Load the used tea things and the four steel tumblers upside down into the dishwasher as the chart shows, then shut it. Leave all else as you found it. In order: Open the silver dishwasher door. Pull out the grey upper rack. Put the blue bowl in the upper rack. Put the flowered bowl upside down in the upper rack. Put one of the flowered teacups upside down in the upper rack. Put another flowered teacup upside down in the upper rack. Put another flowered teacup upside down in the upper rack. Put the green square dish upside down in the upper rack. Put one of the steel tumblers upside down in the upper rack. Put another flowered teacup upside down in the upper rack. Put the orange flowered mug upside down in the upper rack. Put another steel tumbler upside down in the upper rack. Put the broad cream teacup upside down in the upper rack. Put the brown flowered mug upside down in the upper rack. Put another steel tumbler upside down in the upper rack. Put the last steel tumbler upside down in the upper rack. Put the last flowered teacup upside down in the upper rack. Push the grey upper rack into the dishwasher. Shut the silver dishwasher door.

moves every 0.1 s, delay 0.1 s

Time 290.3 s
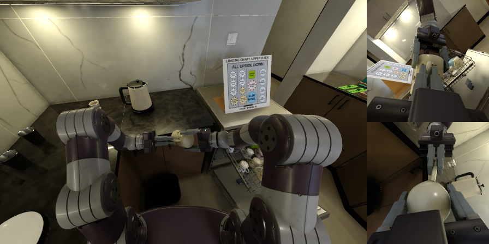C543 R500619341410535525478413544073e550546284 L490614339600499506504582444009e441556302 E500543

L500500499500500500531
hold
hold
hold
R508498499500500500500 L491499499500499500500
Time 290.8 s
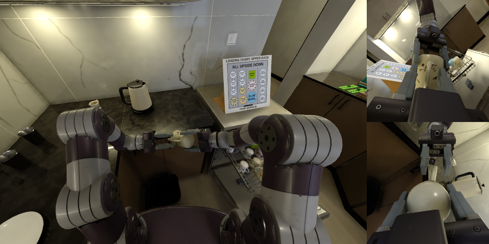C543 R500619341410536525478413544073e550546284 L490615339600499506504582444040e441556302 E500543

R523496498499501499500 L470499500
R535500503496504498500 L454499510497494499500
R539512513492507496500 L451500528492485498503
R540523521488510494500 L453500543489477496508
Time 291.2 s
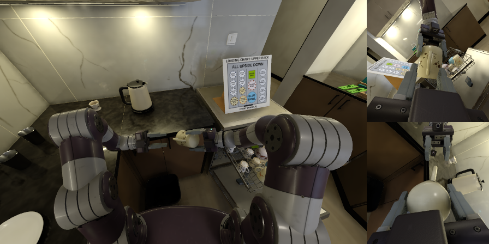C543 R509619342411538526477415547073e553545283 L479614340600499510507581442040e434557302 E500543

R542527523487511494500 L452500549488473496500
R543527520487511494500 L449500547487473495509
R544527516487511494500 L443499544487472495500
R544527514487511494500 L439500539488472495510
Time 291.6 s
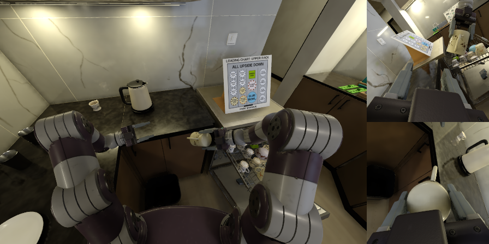C543 R526630351419550530478427565073e559549290 L458615359590498543532570436057e426560301 E500543

R545527511487511495500 L436500534488472494500
R546527509487511496500 L433501529488473494509
R547527507487511496500 L430500524489473494500
R547526504487511496500 L429500518489473493508
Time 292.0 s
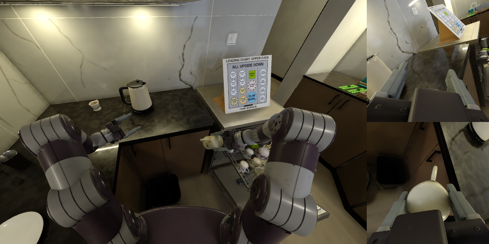C543 R542640355427560531484440578073e568554297 L435615373571501570558557441076e419561298 E500543

R546526501487512497500 L428501512489473493500
R547526498487512497500 L426501507489473493506
R547526496487511498500 L427501501490474493500
R547525494487511498500 L427501495490475493503
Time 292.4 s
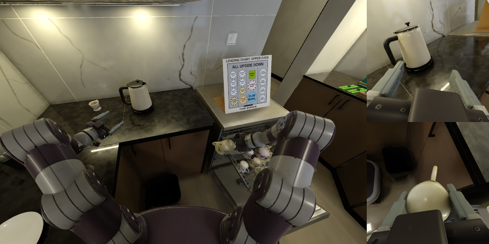C543 R564652357435570529497459591073e578560302 L402616380537509592584540462090e414560294 E500543

R547526492486511499500 L427501490491475493500
R546525489487511499500 L428501485491475492500
R545525487487511499500 L429501480491475492500
R545525486487512499500 L430501474491475492500
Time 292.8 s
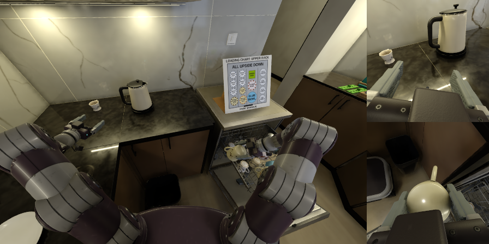C543 R581662355440576525509476597073e588569304 L375616378510518598595528485093e410560289 E500543

R545525484487512499500 L432501469491475492500
R544525482488511499500 L435502464492475491500
R543524481489511500500 L437502460492474491500
R540525481489511500500 L441501455492475491500
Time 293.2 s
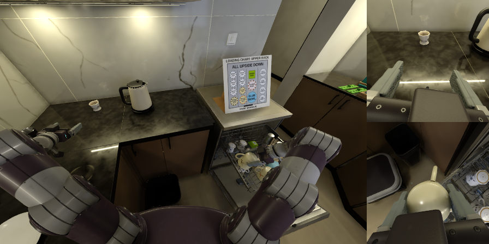C543 R602674348445581519527495596073e599579304 L344618365477533592597515519093e406559284 E500543

R537528481490510499500 L444501451492475491500
R529532484492507499500 L448501448493476491500
R520535489495505500500 L451502445493476490500
R511537494498503500500 L455502443493476490500
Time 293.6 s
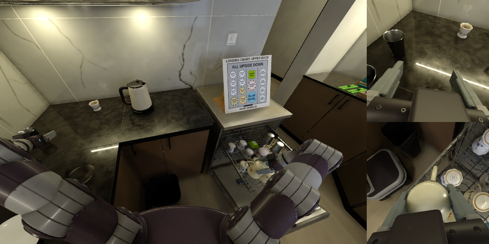C543 R617686341447583515539509592073e608591302 L320618346453547575586506550093e403559278 E500543

R504536497499502499500 L459502441494475491500
R501533498 L462507452495479492500
R500529499 L464517478497487495500
R499521499 L471520497498493498500
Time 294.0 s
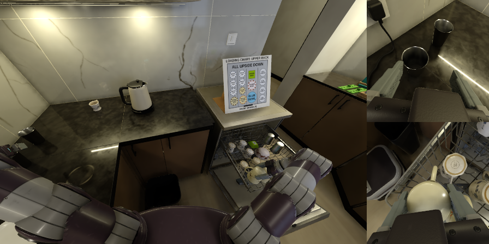C543 R620701340447584514542511590073e612604303 L303620324440559554567500575093e399560274 E500543

R499510499 L485512503
R500502499
L500498499
L500499499500499500500
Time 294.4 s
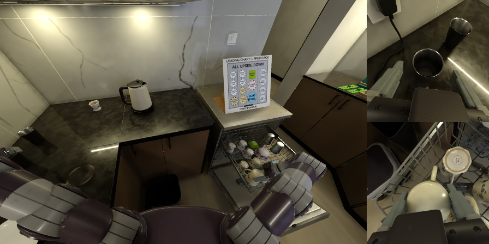C543 R621707339448584514542511590073e613609303 L296626323438562549562500578093e394567275 E500543

hold
hold
hold
hold
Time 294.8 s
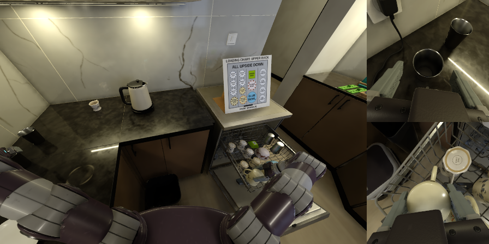C543 R620707340448584514542511590073e612609303 L296626323438562548562500579093e393567276 E500543

hold
R500499500
L499499500
hold
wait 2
